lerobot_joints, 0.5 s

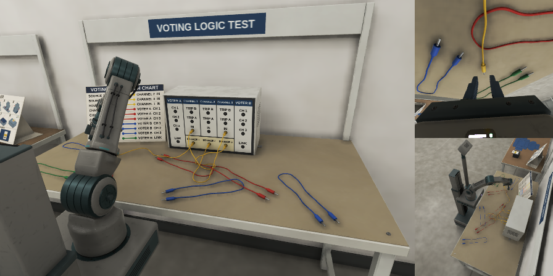R joints 1 40 44 98 5 51 -92, 451 353 56, -29 41 -86, -82 -57 1, 26. Torso joints 454. Base. Camera -413 -493 544, 88 28 -39, 29 -96 -4
{"j1.pos": 1.4, "j2.pos": 39.7, "j3.pos": 44.3, "j4.pos": 98.0, "j5.pos": 4.9, "j6.pos": 51.3, "j7.pos": -92.3, "grip.pos": 24, "t1.pos": 453.5, "forward.pos": 0.0, "left.pos": 0.0, "turn_left.pos": 0.0}

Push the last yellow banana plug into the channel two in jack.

{"j1.pos": -0.2, "j2.pos": 43.1, "j3.pos": 42.8, "j4.pos": 100.1, "j5.pos": 3.6, "j6.pos": 45.6, "j7.pos": -92.4, "grip.pos": 24, "t1.pos": 453.6, "forward.pos": 0.0, "left.pos": 0.0, "turn_left.pos": 0.0}
